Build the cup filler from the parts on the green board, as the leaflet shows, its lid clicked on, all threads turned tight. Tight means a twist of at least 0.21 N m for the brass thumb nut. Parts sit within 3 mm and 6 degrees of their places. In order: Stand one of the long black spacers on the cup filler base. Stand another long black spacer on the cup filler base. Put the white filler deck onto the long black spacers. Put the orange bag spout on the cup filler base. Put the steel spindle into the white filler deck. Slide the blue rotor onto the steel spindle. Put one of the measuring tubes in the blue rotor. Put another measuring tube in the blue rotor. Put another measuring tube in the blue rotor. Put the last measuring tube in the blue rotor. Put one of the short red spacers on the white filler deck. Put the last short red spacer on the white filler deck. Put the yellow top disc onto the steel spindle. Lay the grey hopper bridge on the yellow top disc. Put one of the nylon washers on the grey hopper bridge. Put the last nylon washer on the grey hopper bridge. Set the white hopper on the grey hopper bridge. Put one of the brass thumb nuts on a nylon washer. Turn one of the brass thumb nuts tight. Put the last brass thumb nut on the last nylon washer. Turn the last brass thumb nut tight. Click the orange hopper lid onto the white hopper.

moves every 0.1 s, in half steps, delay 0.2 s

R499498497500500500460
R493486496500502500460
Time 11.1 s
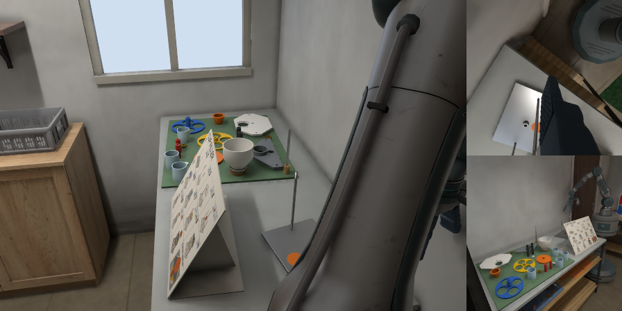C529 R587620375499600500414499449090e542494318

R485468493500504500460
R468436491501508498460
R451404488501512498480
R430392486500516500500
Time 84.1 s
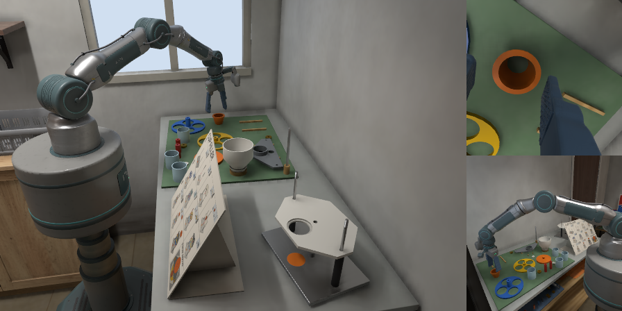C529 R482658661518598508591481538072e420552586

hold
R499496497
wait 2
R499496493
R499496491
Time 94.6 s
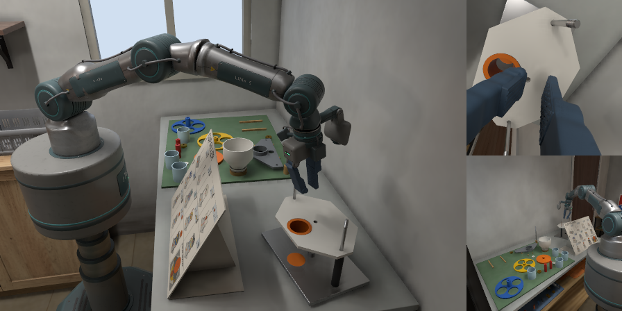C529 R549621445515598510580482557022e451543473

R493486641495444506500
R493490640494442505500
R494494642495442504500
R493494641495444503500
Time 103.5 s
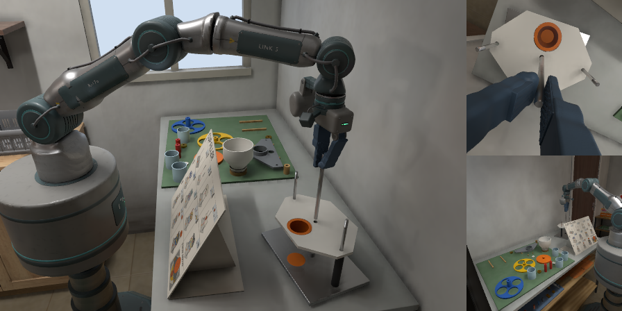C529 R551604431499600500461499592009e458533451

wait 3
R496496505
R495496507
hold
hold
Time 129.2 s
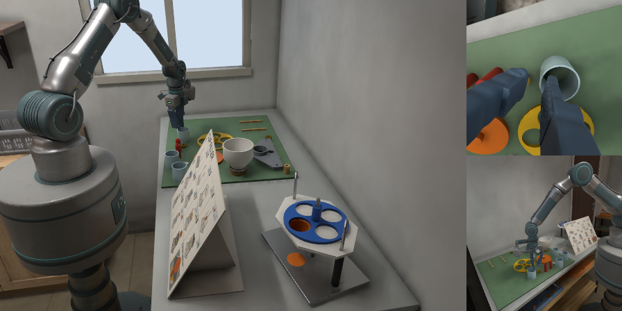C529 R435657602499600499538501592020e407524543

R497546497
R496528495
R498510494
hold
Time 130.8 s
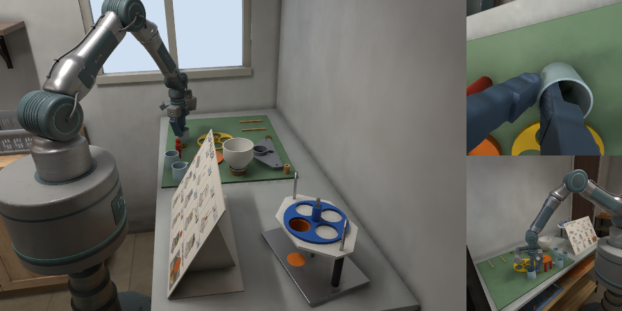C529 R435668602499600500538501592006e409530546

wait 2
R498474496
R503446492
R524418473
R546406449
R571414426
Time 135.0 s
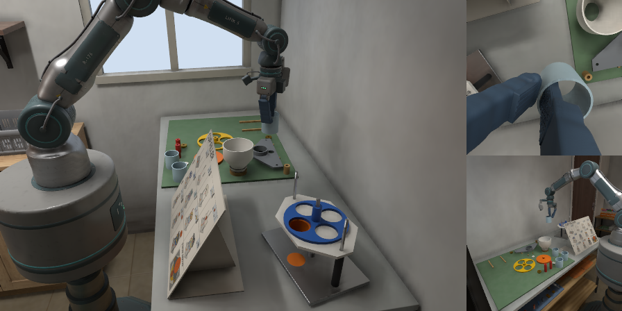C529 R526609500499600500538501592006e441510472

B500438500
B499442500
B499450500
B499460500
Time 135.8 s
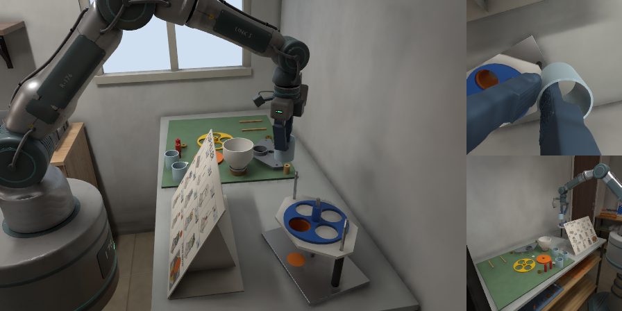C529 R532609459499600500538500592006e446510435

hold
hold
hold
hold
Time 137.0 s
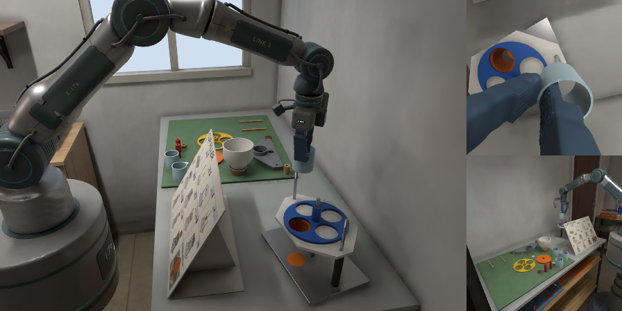C529 R548611443498600500538500593006e458520429

R561566436
R533580465
R509578490
R496558502
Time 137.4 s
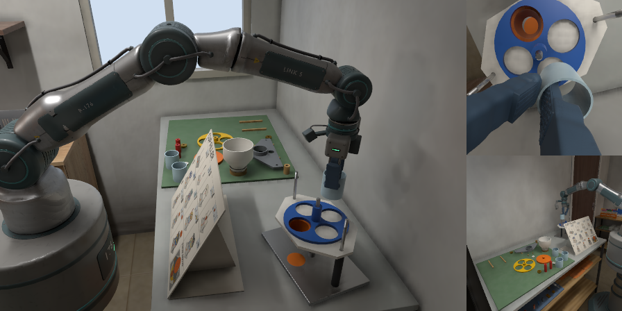C529 R561624429498600501538500593006e469536423

R495536504
R496516502
hold
hold
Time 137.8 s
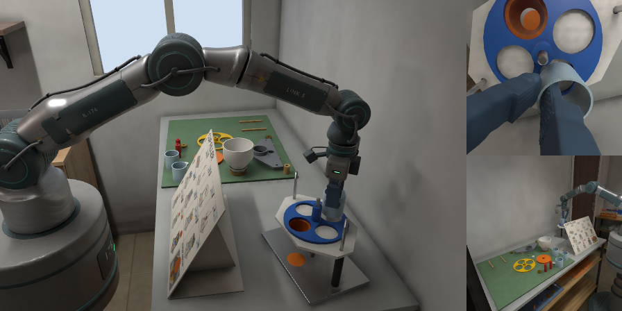C529 R561633429499600500538500593006e471538423

hold
hold
hold
R496496502
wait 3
R498498501
R498502501502500499500
R497504499
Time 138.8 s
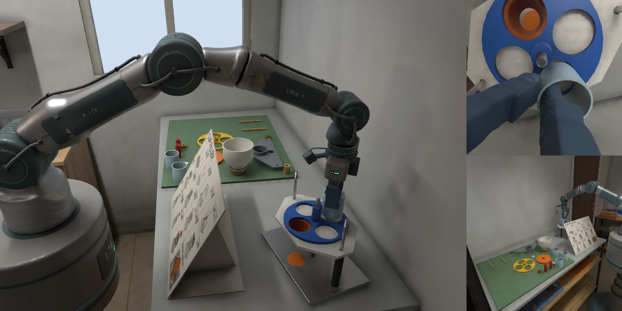C529 R561633429499600500538500593006e471538423

R496506500
R496504502
R498504501
R497504499
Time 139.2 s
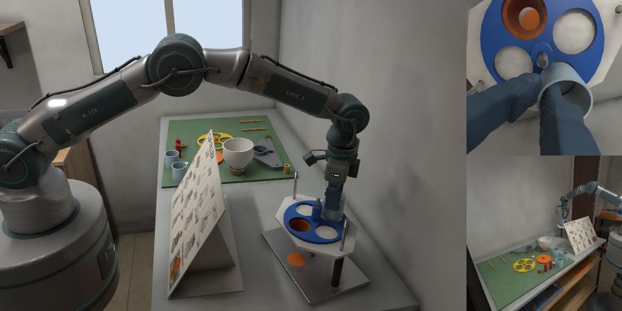C529 R561635429499600501538499592006e471539423

R497506499
R498504501
R498504501
R496502502
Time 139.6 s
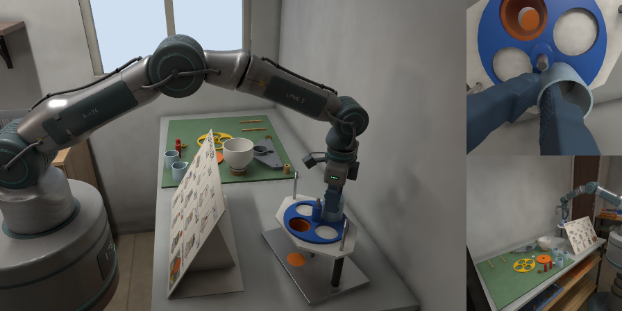C529 R561636429499600501538499593006e471539423

hold
hold
hold
R498498501500500500512
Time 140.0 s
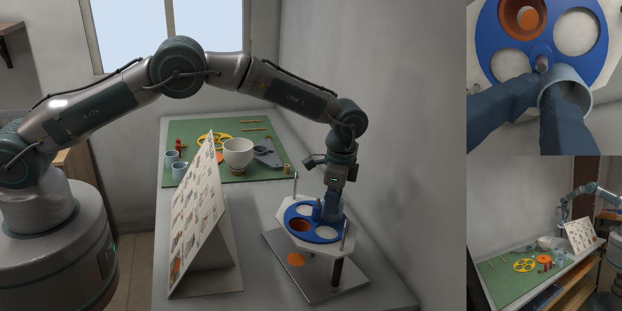C529 R561637429499600501538499593006e471539423

hold
hold
hold
hold
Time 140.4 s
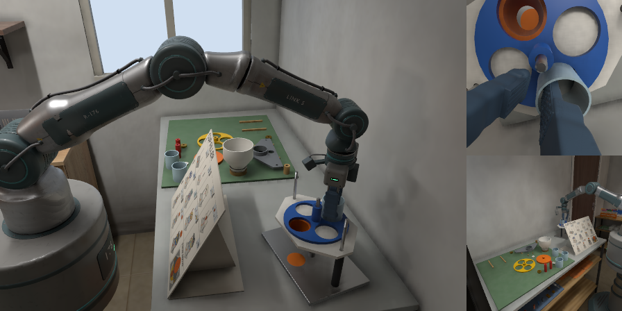C529 R561637429499600501538499593018e472540423

hold
R499496503
R500490504
R497460503
R495424504500500500503
R488392518
R479384539500498500500
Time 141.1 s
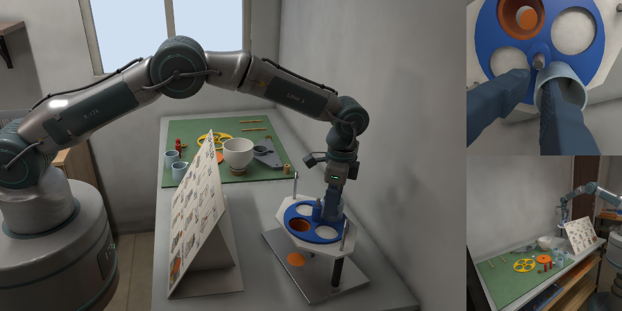C529 R561632430499600501538499593018e470537423

R464396571500496500500
R450422595500494500500
R436450611500492500500
R427466613500490500500
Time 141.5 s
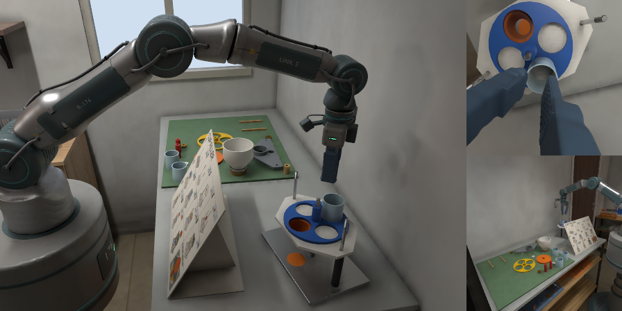C529 R556610441500600501536499593021e462525429

R422478613501492502500
R419484610501492502500
R414488605500492500500
R408488604500492500500
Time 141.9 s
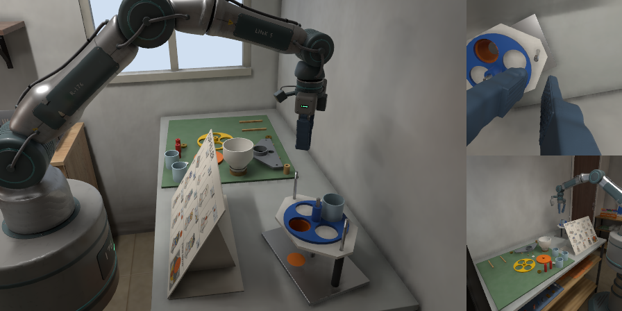C529 R541604465499600500530500595021e451515439

R404488601502492501500
R402492596502492501500
R400500592501492502500
R397508591500494502500
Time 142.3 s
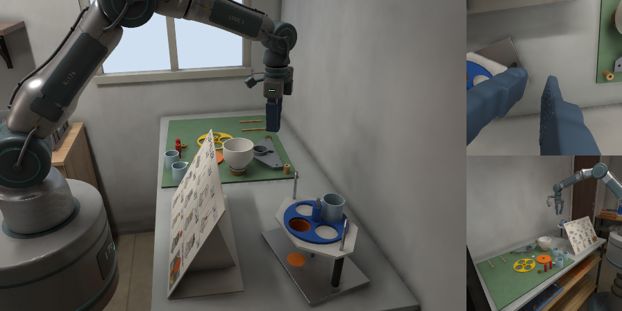C529 R522602487500600500525500597021e439507447

R397518587502494500500
R397528582502494500500
R397540576500492502500
R400554572500494502500
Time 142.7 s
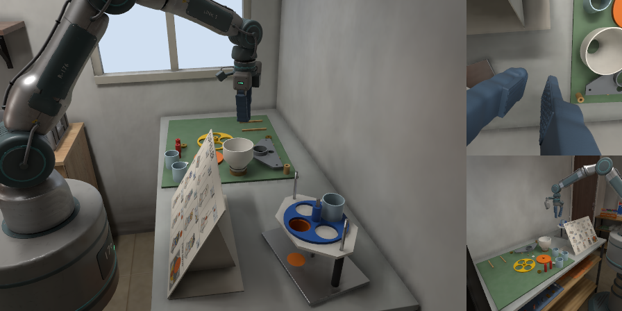C529 R501605506500600500520500598021e428503454

R408570565502494502500
R414586557
R428602546500496502500
R443612537500496500500
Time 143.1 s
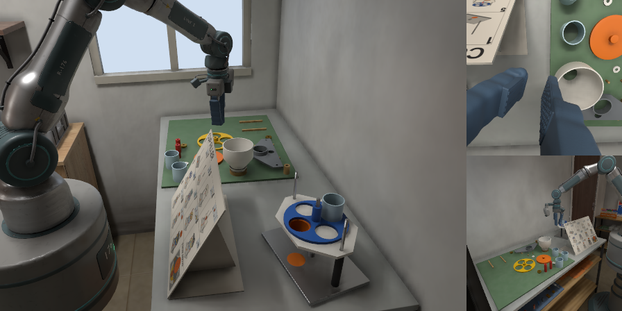C529 R481618521500600500515500599021e424505463

R459620524
R472618514
R484594504
R494562501
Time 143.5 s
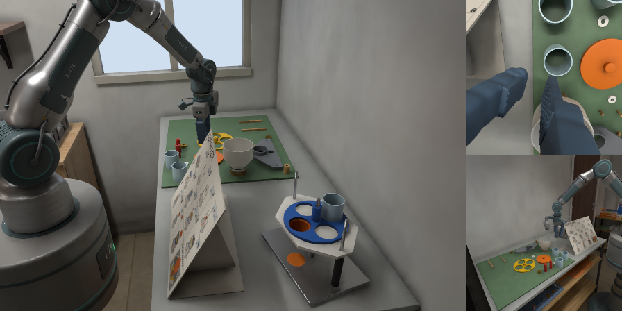C529 R469643528500600499514501599021e426515475

R498528498
hold
hold
hold
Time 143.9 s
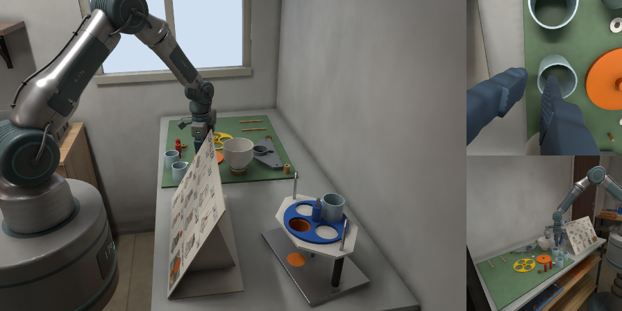C529 R468655529500600499514501599021e428520478

hold
R500498498
R501498496
hold
hold
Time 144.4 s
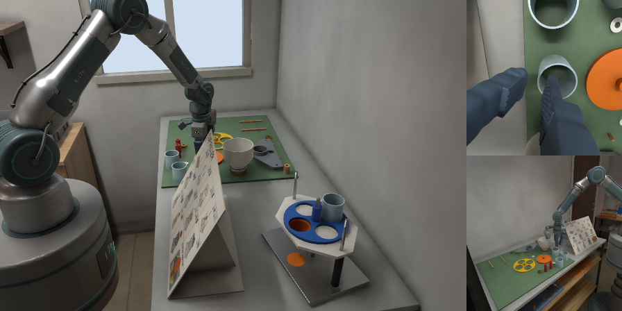C529 R469655529500600500514501599021e429520478

hold
R498510498
R498524500502498500500
R498544500
R498554498500500500500
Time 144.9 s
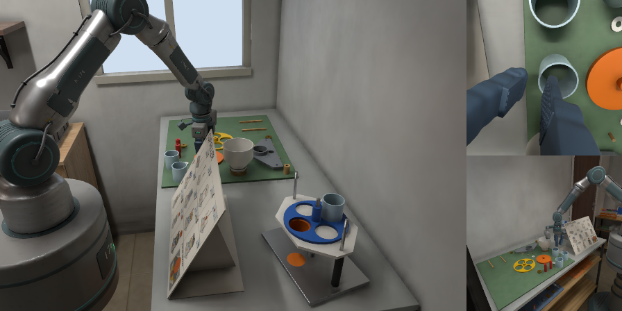C529 R469657529500600500514500599021e430521479

R498548496
R497528494
R497510494
hold
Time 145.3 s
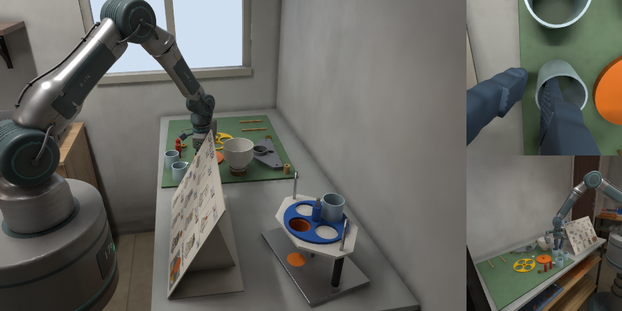C529 R469667529499600500513500599021e432527482

hold
R500498498500500500485
hold
hold
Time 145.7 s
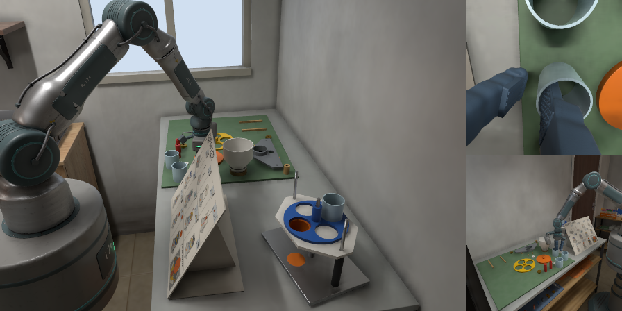C529 R468668528500600500513500599021e432527482

R498496498
hold
hold
R498496498500500500497
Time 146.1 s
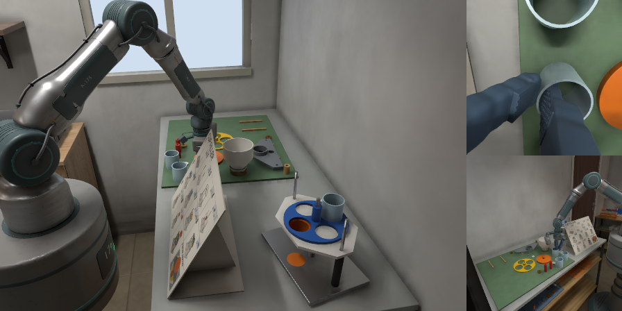C529 R468668528499600500513500599006e432527482

hold
hold
hold
hold
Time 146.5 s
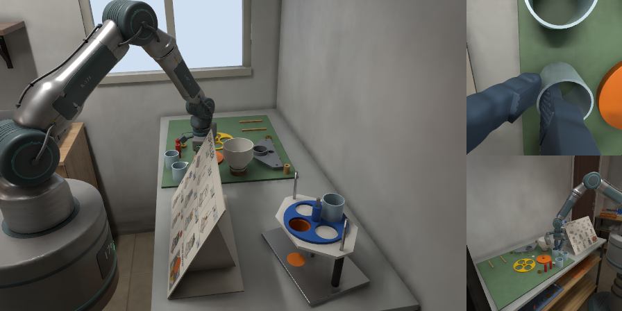C529 R468668528499600500513501599006e432527482

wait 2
R498472498
R499442496
R503404494
R509378491
R520364483500502500500
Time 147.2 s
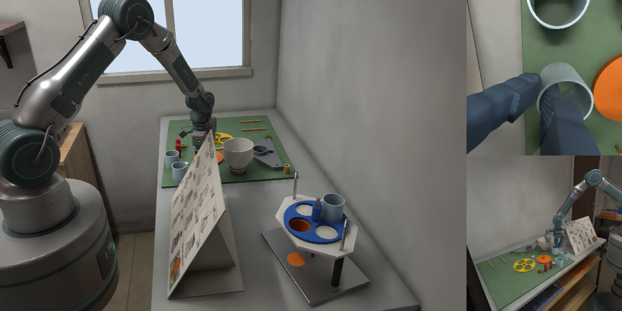C529 R469657528500600500513500599006e429521478

R533366472
R549374461500502500500
R562384451500504500500
R576400439500506500500
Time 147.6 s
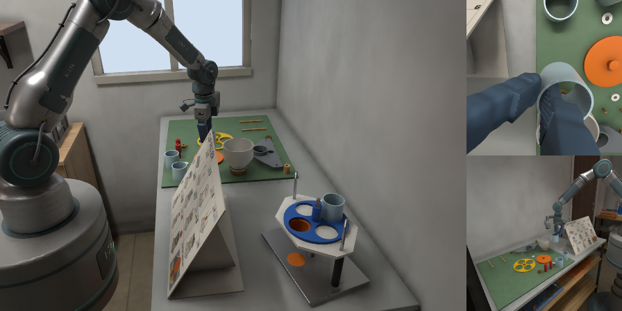C529 R476630523500600500514500599006e425508466

R587414431500506500500
R593430420498506500500
R595446413498508500500
R597462407498508500500
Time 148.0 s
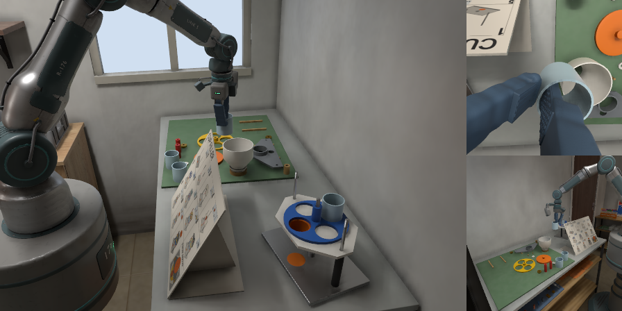C529 R493611510499600501518499598006e428503455

R597472401500508500500
R594484396500508498500
R590490393500508498500
R586496388498508499500
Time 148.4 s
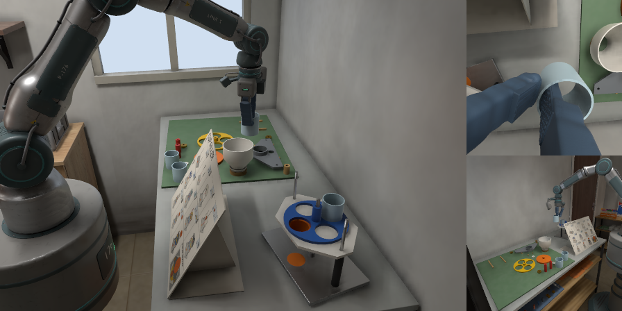C529 R514606489499600501524499597006e436505447

R582500386498510499500
R575502380499510498500
R570504377499510498500
R561512374499510498500
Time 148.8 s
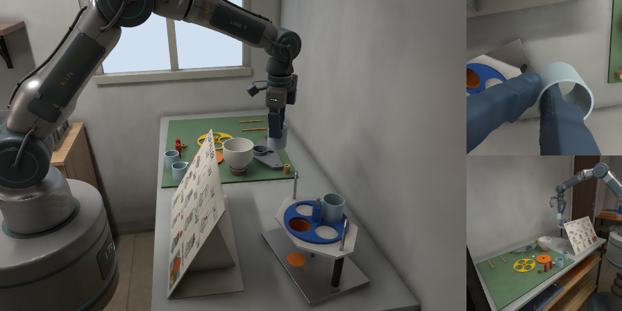C529 R532606466499600501530500595006e446510437

R551526377497510499500
R539558395497508499500
R526588422499506498500
R512600459
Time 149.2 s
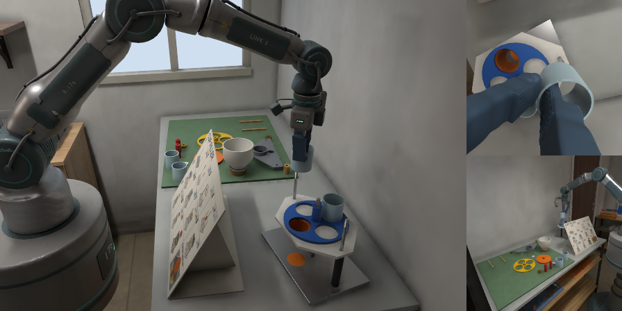C529 R544612441499600501537500593006e455516427

R502588488
R497564503
R495538504
R496516502
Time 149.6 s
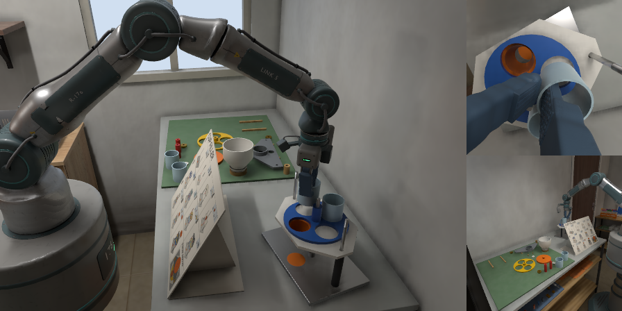C529 R545631435499600501538500592006e461523425

hold
hold
hold
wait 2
R497498503
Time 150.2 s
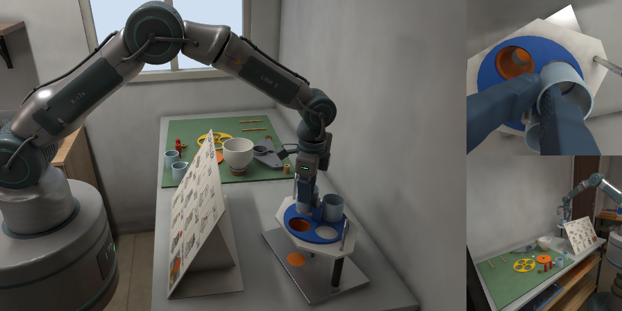C529 R545633435500600501538500592006e461524426

hold
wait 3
R497500499
R497504499
R497506499
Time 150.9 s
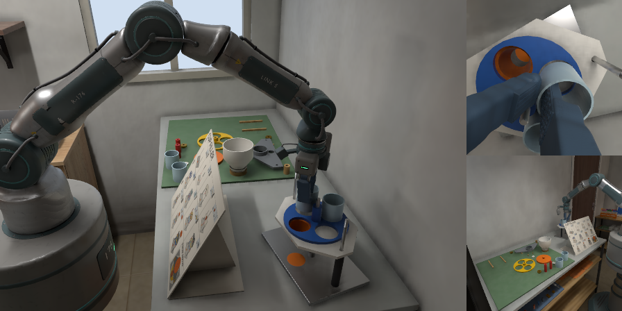C529 R545633436500600501538500592006e461524426

R497506499499500498500
R497504499
R498504501
R500504500
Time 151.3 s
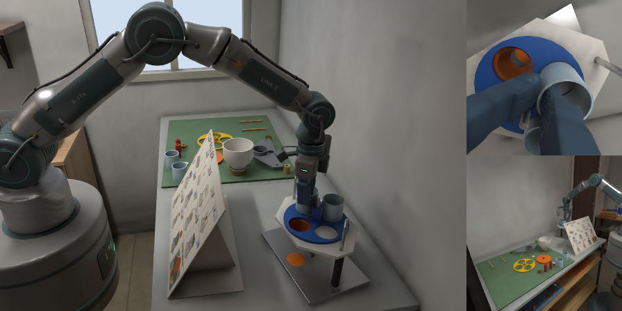C529 R545635436500600500538500592006e461524426

R498506501
R497506499
R497504499
hold
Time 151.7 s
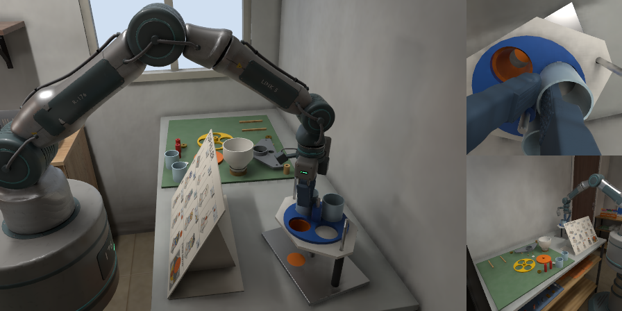C529 R545637436500600500538500592006e462525426

R498498501
hold
R498498501502500499512
hold
R497496499500500500500
hold
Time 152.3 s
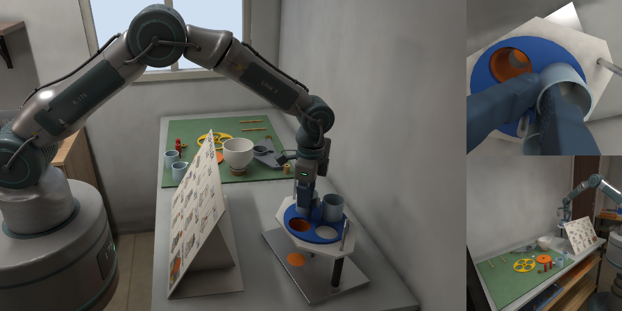C529 R545638436501600501538499592006e462525426

hold
hold
R499498503
R500490504
R500458504
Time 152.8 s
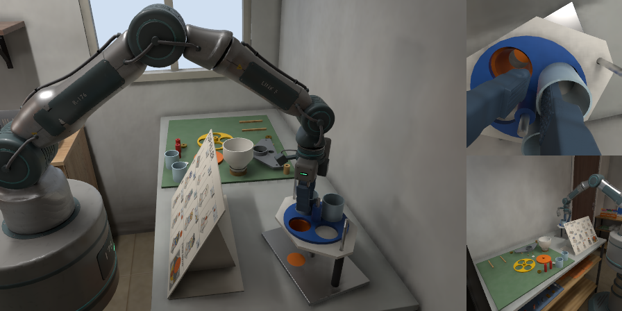C529 R545637436500600501538499592018e462525426

R493424505500500500503
R472408520
R446414544
R423434566
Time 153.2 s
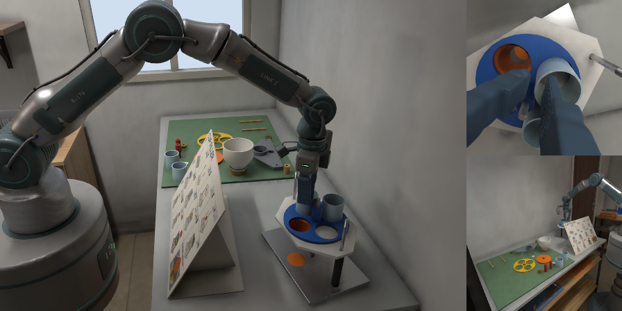C529 R545627437501600501538499592021e457519426

R407456579
R400470584
R399476585
R400478582
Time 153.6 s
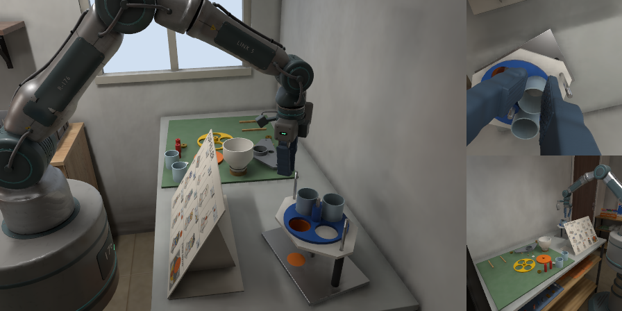C529 R529615451501600500538499592021e443506432

R400478582
R399478585
R399478585
R398480583
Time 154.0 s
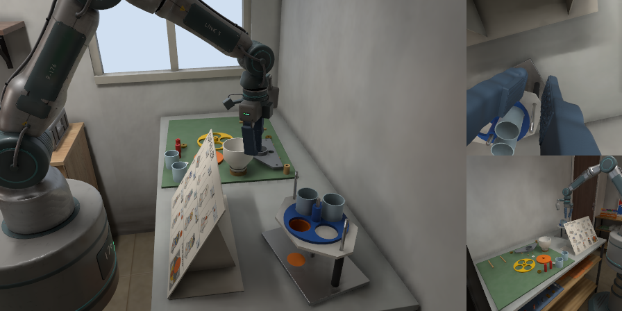C529 R508611469501600500538500592021e428498437

R400482582
R398486583
R399492585
R399504585
